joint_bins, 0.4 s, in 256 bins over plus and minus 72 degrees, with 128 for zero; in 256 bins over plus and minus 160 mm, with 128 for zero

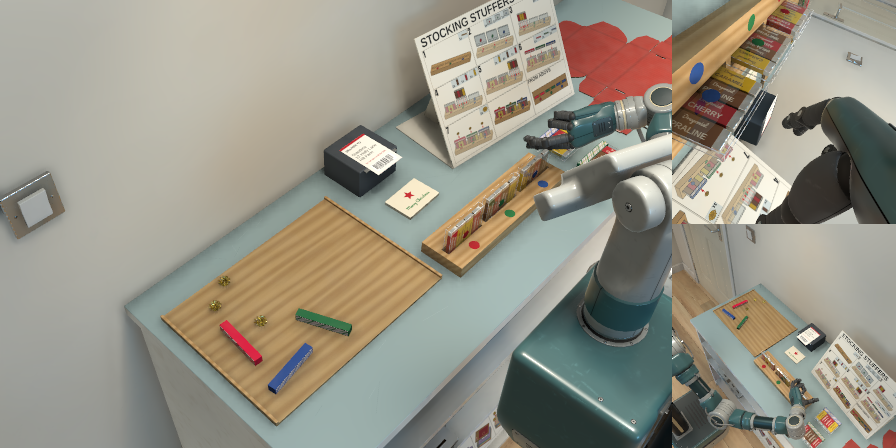R joints 7 48 49 66 98 -98 -151, 453 -584 139, 93 -1 -37, 0 100 -3, 96, tips 16 -12 123, 23 104 125, 7 105 126, -10 40 66, -21 39 60. Torso joints 718. Base. Camera -89 588 1149, 48 -49 -73, -72 -69 -2

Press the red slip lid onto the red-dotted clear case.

126 127 124 141 125 129 145 207 128 138 129 128 116 129 128 118 127 128 128 128 128 128 128 128 128 128 128
